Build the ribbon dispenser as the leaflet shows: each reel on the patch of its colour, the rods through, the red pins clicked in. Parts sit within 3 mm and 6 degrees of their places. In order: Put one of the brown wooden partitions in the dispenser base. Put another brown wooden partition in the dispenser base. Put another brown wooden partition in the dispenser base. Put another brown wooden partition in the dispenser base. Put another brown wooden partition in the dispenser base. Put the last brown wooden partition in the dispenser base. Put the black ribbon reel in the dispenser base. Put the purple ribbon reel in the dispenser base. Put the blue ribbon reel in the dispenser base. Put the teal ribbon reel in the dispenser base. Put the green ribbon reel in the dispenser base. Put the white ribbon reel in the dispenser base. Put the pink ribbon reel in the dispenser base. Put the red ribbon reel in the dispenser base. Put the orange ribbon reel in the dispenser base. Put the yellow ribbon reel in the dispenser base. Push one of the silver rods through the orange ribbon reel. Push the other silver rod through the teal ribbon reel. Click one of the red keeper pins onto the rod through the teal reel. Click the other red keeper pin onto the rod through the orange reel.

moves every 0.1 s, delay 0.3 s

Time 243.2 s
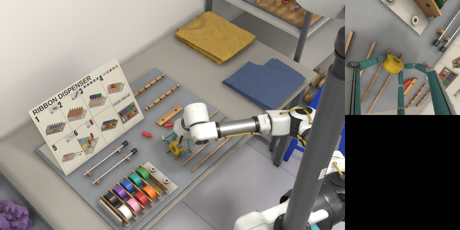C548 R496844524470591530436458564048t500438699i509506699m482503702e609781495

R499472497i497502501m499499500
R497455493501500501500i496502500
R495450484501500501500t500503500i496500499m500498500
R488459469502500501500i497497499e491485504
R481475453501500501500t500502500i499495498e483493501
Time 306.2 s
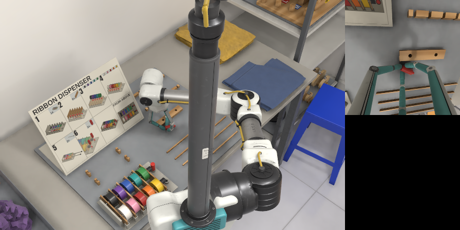C548 R490852551516599505595483526013t500492700i513507701m486507701e559772505

R502456478498491506500
R504466461495481512500
R506475447492474516500
R506481441490471518500t500501500e556503489
R505485438488470518500e550504487
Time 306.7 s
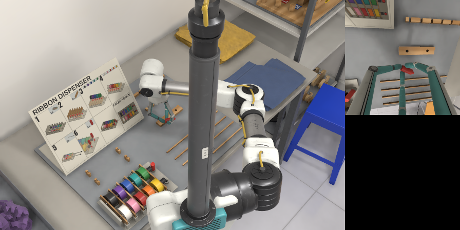C548 R490837549514599505595485529013t500491699i513507701m486507701e563765506

R505489439485470518500e544506486
R506492444480476522500
R506495452474482526500
R507498459468489528500
R507500462465491529500
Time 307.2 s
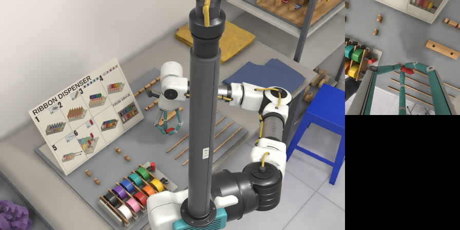C548 R491829524490599492576513564013t500491699i513507701m486507701e585766502

R506502463463493529500
R505503463463493529500
R504504462463494528500
R503507463464494526500
R501517466468494522500
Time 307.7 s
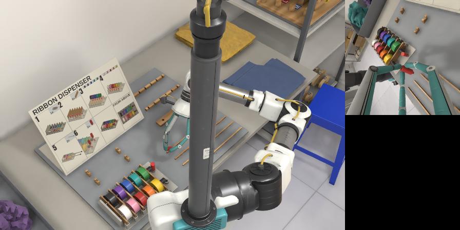C548 R492827503460575448547566559013t500491699i513507701m486507701e599775493

R499528471475495517500
R497535480485497510500
R497534488
R498523494
hold
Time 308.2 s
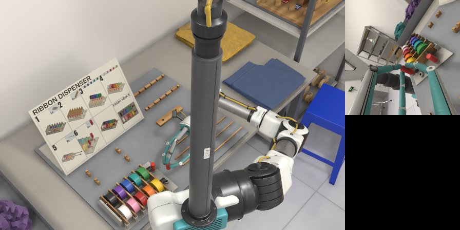C548 R493829487448524418513597520013t500491699i513507701m486507701e598792487

R499503498
hold
hold
hold
R498501500
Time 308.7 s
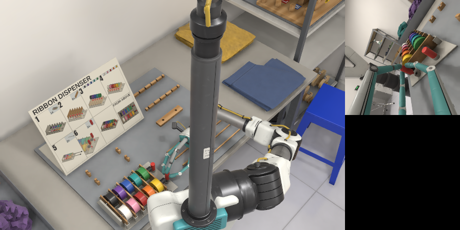C548 R492838484448517417509599514013t500491699i513507701m486507701e594798485

R497504500499500500500
R497505500
R498504499
R499503499
R500503498
R500504498
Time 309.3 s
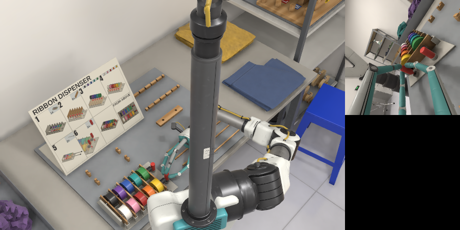C548 R491840484448517416509599514013t500491699i513507701m486507701e593799485

R500504499
hold
R499501499
hold
Rt500503500
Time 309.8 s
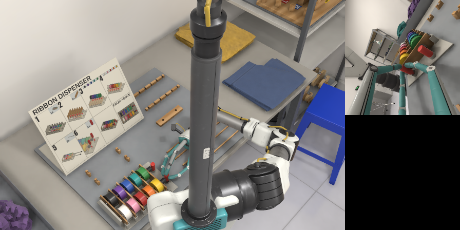C548 R491841484448516416509599514013t500491700i513506700m487507700e592800485

hold
Rt500505499
R500502499t500505498
R500504499e499498502
R500507500
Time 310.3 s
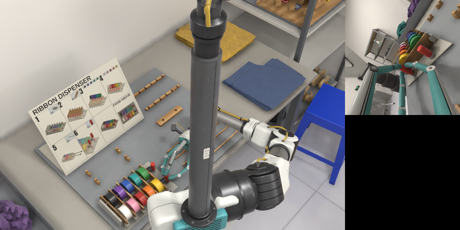C548 R491842484448516416509599514013t500490700i513506700m486506700e592800485

R500508501
R501508500
Rt500503499
Rt500506498m509502498
Rt500508497i491503498m509503498
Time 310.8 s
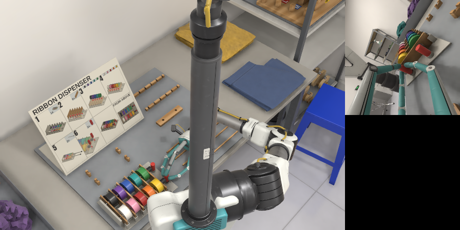C548 R491843484448516416509599513013t500489700i513505700m486505700e591800485

hold
hold
Ri504502500m496502500
Rt500506499i503501499m497501499
Rt500505499i503502499m497502499
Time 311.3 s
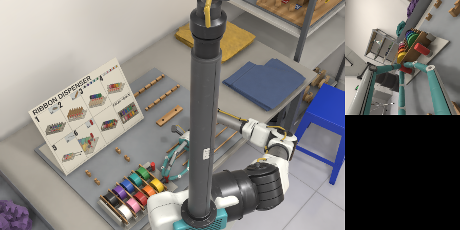C548 R491844484448516416509599513013t500489700i513504700m487505700e591800485

Rt500505499i504502500m496502500
Rt500506499i505503501m495503501
Rt500507498i506503501m494503501
R499500499t500508497
hold
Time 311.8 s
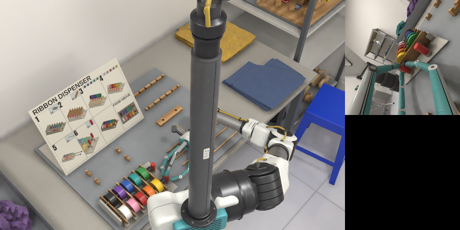C548 R492844484448516416509599514022t500487701i518507700m482508699e591800485

Rt500508497
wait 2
R500490499t500488499i497502499m504501499
R500479499t500480499i501505499m499504499
R499466499t500475499i507507499m493506499
R499459498501500499500t500483500i513508500m487508500
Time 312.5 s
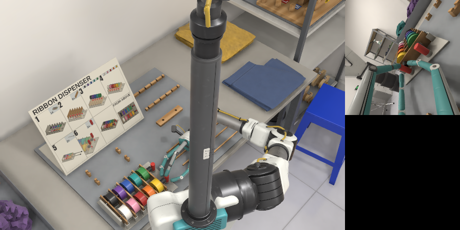C548 R491844484448516416509599514028t500488700i523509700m477510700e591800485

R494455495505496497500t500487500i515508500m486508500
R489454490511491493500t500491501i511506500m489507500
R480462483521483489500
R474472478529477487500
R470481473535473487500i501501500
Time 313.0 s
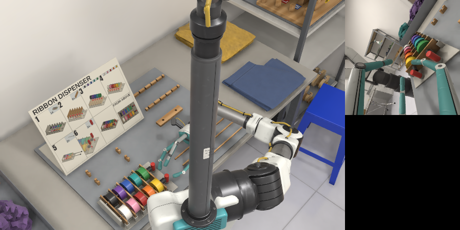C548 R491832484449518416510598515067t500459699i534520699m466519699e595795486

R470485471537472489500
R470486469539472492500
R471487468540472495500
R472487467540472499500e446465519
R473489466540472502500
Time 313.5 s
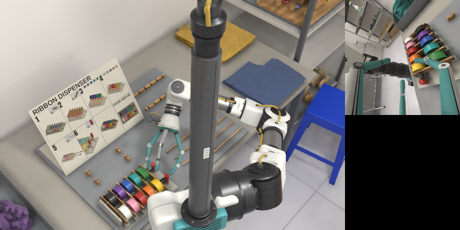C548 R483823476482558421514581556080t500453700i540523699m460523699e581782498

R475489466539472506500
R476490466537473509500e453458507
R480492470532476510500e461460504
R485494476525481510500e471469501
R491497484515488507500
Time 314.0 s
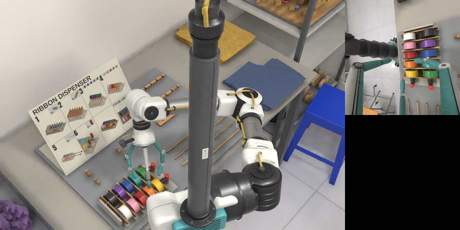C548 R474820465507594465483535592080t500453700i540523699m460523699e557768506

hold
hold
hold
hold
Rt500506500i495497500m505497500
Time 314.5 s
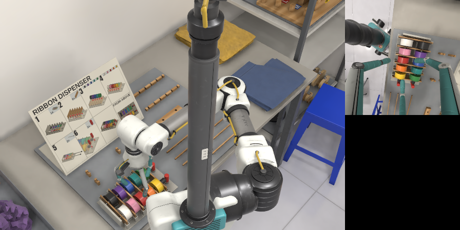C548 R467819459500600500457500590080t500453700i540523699m460523699e544757507

Rt500505501i496497501m504498501
Rt500505501i496498501m504498501
Rt500505501i496498501m504498501
Rt500506500i495497500m505497500
Rt500506500i495497500m505497500
Rt500506500i495497500m505497500
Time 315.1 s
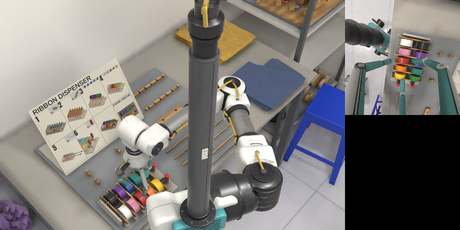C548 R467819459500600500457500590070t500459700i536521700m464521700e545757507

Rt500506500i495497500m504497500
Rt500506500i495497500m505497500
Rt500506500i495497500m505497500
Rt500506500i495497500m505497500
Rt500506499i495497500m505497500
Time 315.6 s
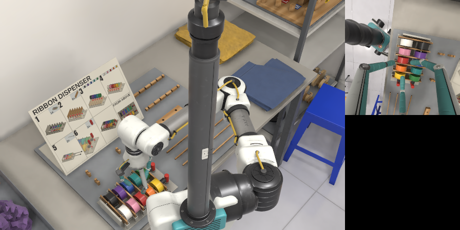C548 R467819459500600500457500590051t500469701i528516700m472517700e544757507

Rt500506499i495497500m505497500
Rt500506500i495497500m505497500
Rt500505500i495497500m505497500
R501500500i497498499m503498499
R507503507t500507499i494496499m506497499
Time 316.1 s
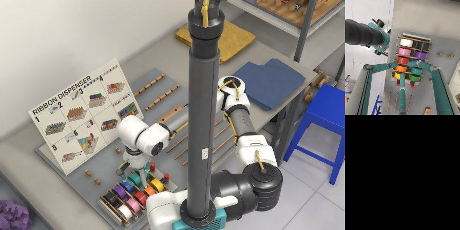C548 R467819459500600500457500590032t500479700i520512700m480512700e544757507

R516507516m505497500
R527511526t500505500i496498500
R534515534t500504500i496498500m504497500
R539517538t500504500i496498500m505497500
R540518539t500505500i496498500m505497500
